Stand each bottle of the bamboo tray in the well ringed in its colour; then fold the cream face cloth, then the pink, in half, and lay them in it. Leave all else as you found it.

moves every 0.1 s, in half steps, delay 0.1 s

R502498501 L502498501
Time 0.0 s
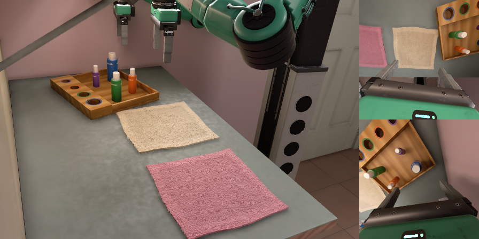C529 R456593561501600500473500596110e527572609 L496579484501600500473500596110e545540407

B499503499
B498513496
B496526492
B494538488
B492548484
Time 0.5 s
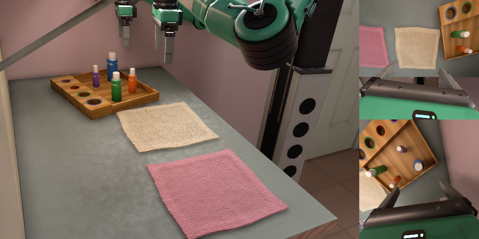C529 R459593557501600500474501597110e530572605 L497578480501600500475500597110e545540403

B492556482
B491562480
B491564479
B490564479
B491562480
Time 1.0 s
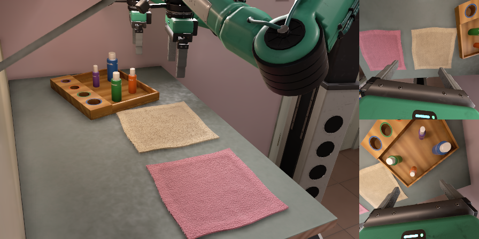C529 R474593536501600500481500598110e547572581 L506578457501600500482500598110e548540378

B491557482
B493548484
B494538488
B496527492
B498514495
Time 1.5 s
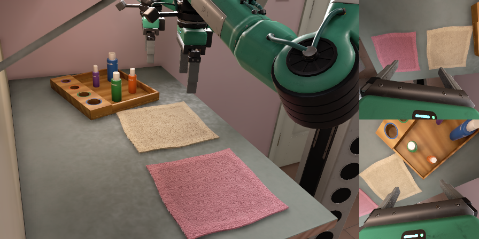C529 R485593518501600500487500599110e561572558 L513579437501600501487499599110e550540355

hold
hold
hold
hold
hold
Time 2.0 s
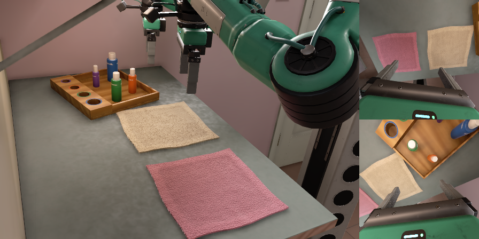C529 R485593518501600500488500599110e563572555 L513578437501600500488500599110e549540353

hold
hold
hold
R502500502500500500497
R499500504500504502500 L504502499500506500500
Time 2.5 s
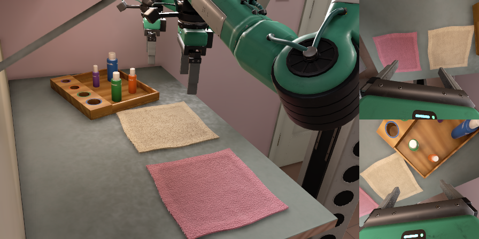C529 R486593517501600500488500599110e563572555 L513578436501600500488500599110e550540352

R495502507500510502489 L507506493500512500492
R486504514501520504500 L512514488500520500500
R479506521501528504491 L515520484500528500493
R476508527501534506500 L517524482500534500500
R473510528501536506490 L517524482500536502493
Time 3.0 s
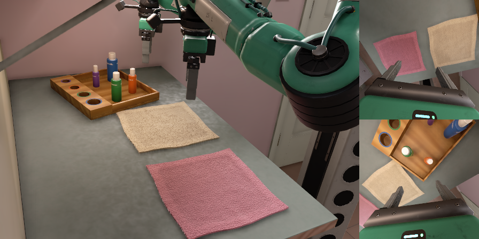C529 R482594521498600501504499600089e563572554 L515582434501600501505499600095e551539350

R475510529503534507500 L517526482500536502500
R474508526503534509491 L517526482500536500493
R474510526501536508500 L517526482500536500500
R474510526501536506491 L517524482500536500494
R475508529501534506500 L517524482500536500500
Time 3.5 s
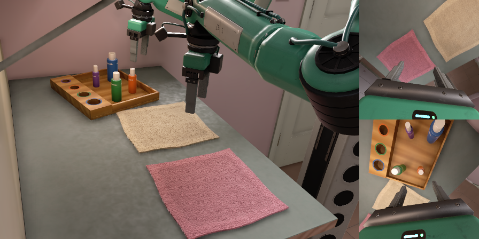C529 R474597528493600504536499593062e563573550 L519589429500600500538500593075e555536344

R478506525501530506497 L517524482500538500493
R483506520501522504500 L519524483500536500500
R490502513501516504500 L519524483500536500493
R495500505 L517526482500536502500
L517526482500536502493
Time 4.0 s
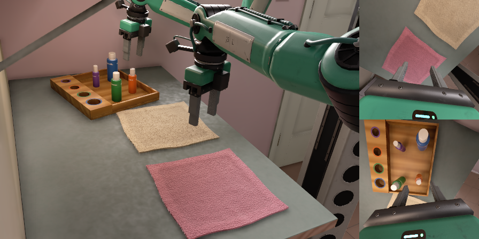C529 R469599533490599507556500583058e562573547 L523596424500600501567499575061e559533339

L517524482500536500500
L517524482500536500494e504484486
L517524484500536500500
L515522484500532500500
L512516488500524500500
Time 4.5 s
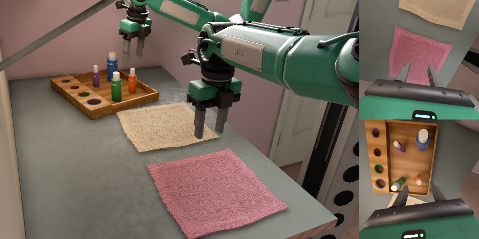C529 R469599533490599507555500583058e562573546 L527603420500600501586500551048e562530335

L509510493500516500500
hold
L502500500500502500497
L502498500
hold
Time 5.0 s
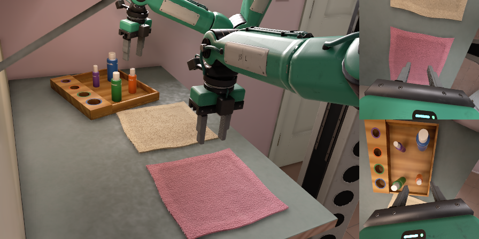C529 R469599533490599507555500583058e562573546 L528605418500600501592500540045e563529334

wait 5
R504498503 L504498503
hold
hold
hold
R502510500 L502498500
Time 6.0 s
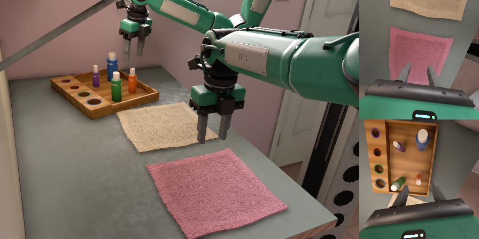C529 R469599533490599507555500583058e562573547 L529605418500600501592500540045e563529334

R502528500
R504550501
R502566500
R504576499
R502574498
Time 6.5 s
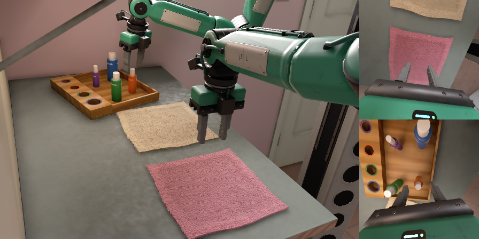C529 R470611533490599507555500583058e564574546 L529605418500600501592500540045e563529333

R502556500
R502536500
R502518500
hold
hold
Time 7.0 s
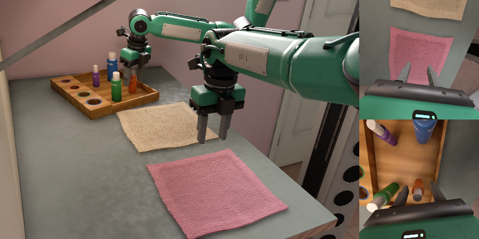C529 R470623533490599507555500583058e567574545 L529605418500600501592500540045e563529333

R502498502500500500464
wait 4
R502498500500500500494
hold
hold
R502486500
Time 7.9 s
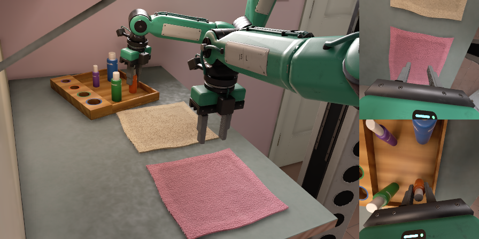C529 R470622533490599507555500583028e567574545 L529605418500600501592499540045e563529333

R502472500
R498456502
R490448498
R465460491
R440478485
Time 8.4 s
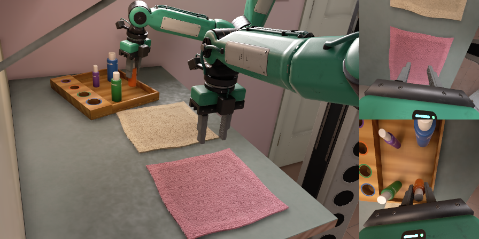C529 R469615533490599507555500583028e565574545 L529605418500600501592500540045e563529333

R422492480
R416496479
R414498479
R416498479
R416498479
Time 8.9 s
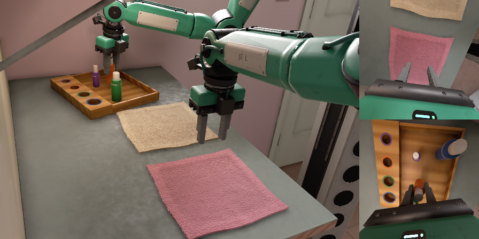C529 R449612527491599507555499583028e545568540 L528605418500600501592499540045e563529333

R416498479
R420498480
R428496481
R448496486
R469496493
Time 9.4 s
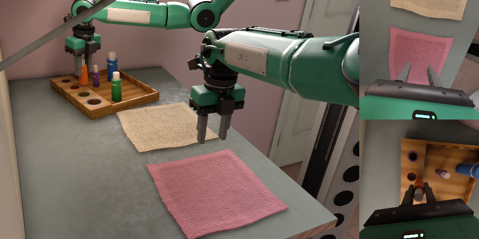C529 R427613522491599507555499583028e524556533 L528605418500600501592499540045e563529333

R488498498
hold
R502498500
hold
hold
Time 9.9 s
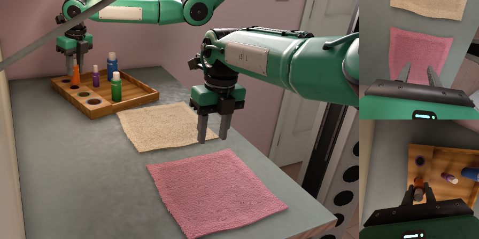C529 R422613521490599507555500583028e520552531 L529605418500600501592500540045e563529333

R498500500
R496506499
R496514499
R498522500
R500528500
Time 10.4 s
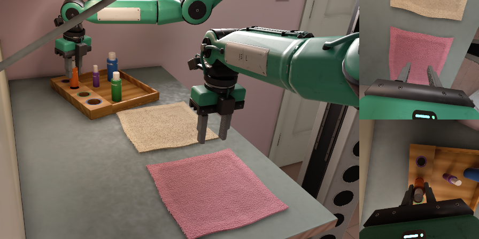C529 R421615520490599507555500583028e519551531 L529605418500600501592499540045e563529333

R504532501
R504530501
R502522502
R502510502
hold
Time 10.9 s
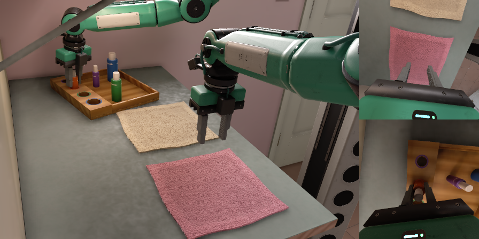C529 R421623520490599507555500583028e517549530 L529605418500600501592499540045e563529333

hold
R504500503500500500523
hold
hold
R502496500
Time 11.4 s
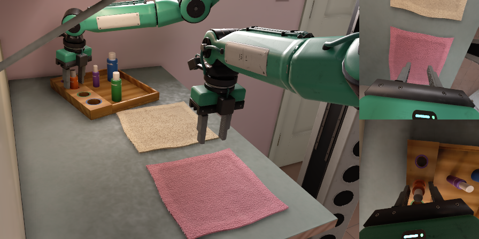C529 R421623520490599507555500583051e517549530 L529605418500600501592499540045e563529333

R502490500
R502478500
R502456502
R502432502
R506418503
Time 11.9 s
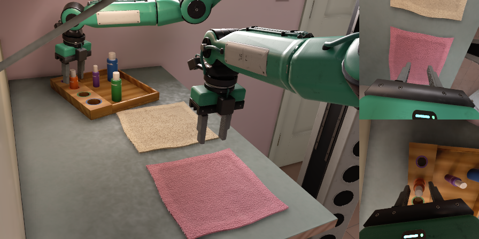C529 R421617520490599507555500583051e518550530 L528605418500600501592499540045e563529333

R509416507
R520432525
R540462555e530524543
R555488577500500500503
R558500582
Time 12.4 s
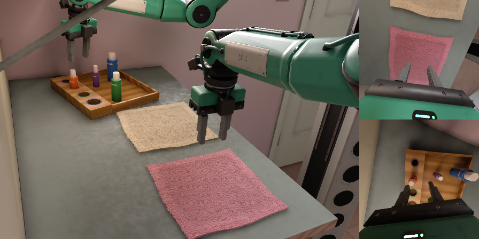C529 R427601528490599507555500583051e523554536 L528605418500600501592499540045e563529333

R550502568
R535502546
R518500525
R509500509
hold
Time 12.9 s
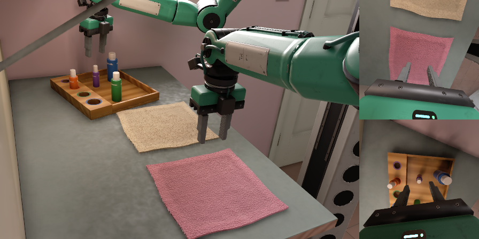C529 R436601541489599507555500583054e533561546 L529605418500600501592499540045e563529333

hold
hold
R502510500
R502524500
R502546500
R500562500
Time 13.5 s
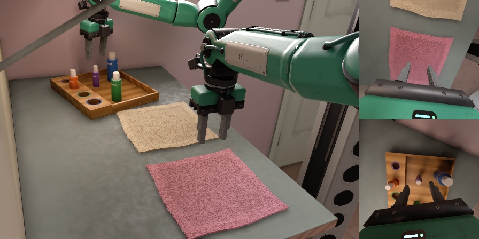C529 R436605541490599507555500583054e533561546 L529605418500600501592500540045e563529333

R500570500
R502566500
R502552500
R502534500
R502516500
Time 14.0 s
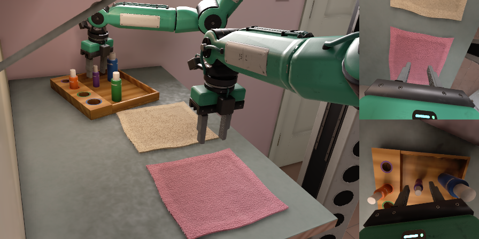C529 R436621541490599507555500583054e534562544 L529605418500600501592500540045e563529333

hold
hold
R502496502500500500464
hold
hold
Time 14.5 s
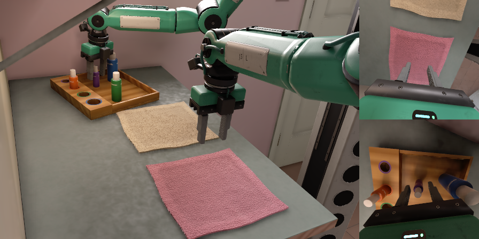C529 R436623541490599507555500583037e534562544 L529605418500600501592500540045e563529333

hold
hold
hold
R502484500500500500494
R500468500
R494452499
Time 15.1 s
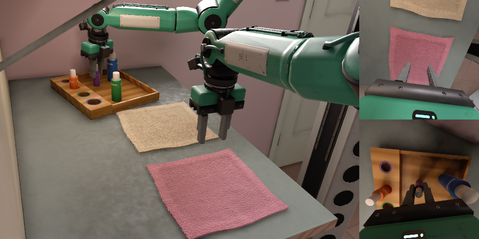C529 R436622541490599507555500583023e534562544 L529605418500600501592499540045e563529333

R483446495
R452460484
R425484474
R412496470
R415500473
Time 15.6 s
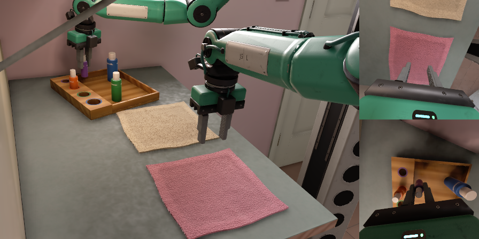C529 R424613537490599507555499583023e524555541 L529605418500600501592500540045e563529333

R436498480
R461496488
R485496494
hold
hold
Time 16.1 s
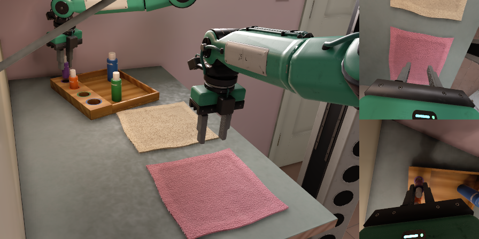C529 R411613533490599507555499583023e508539535 L529605418500600501592500540045e563529333

hold
hold
R500500502
R498504502
R500514502
R502524502
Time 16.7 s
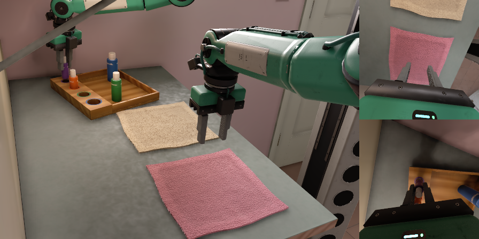C529 R410614533490599507555500583023e507538535 L529605418500600501592499540045e563529333

R502528500
R502530500
R502530500
R506518501e450416484
R506504501e469440489
